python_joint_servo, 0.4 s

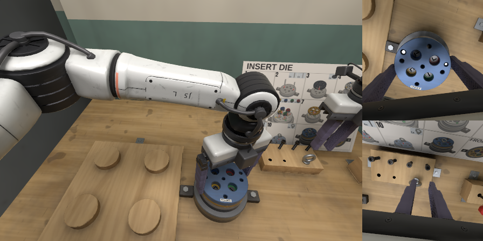R joints 105 63 -108 89 -83 86 -153, 483 -403 106, 0 0 -100, -4 -100 0, 28. L joints 98 -5 -99 87 -81 81 -67, 374 -100 90, 0 0 -100, 38 -92 0, 124. Torso joints 385. Base. Camera 153 3 501, 73 3 -68, 3 -100 0
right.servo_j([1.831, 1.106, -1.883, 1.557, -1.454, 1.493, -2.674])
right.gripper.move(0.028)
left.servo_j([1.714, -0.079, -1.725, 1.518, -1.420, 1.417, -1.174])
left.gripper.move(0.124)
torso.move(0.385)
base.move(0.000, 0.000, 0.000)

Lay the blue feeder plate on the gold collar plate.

left.servo_j([1.713, -0.080, -1.725, 1.517, -1.420, 1.417, -1.175])
left.gripper.move(0.128)
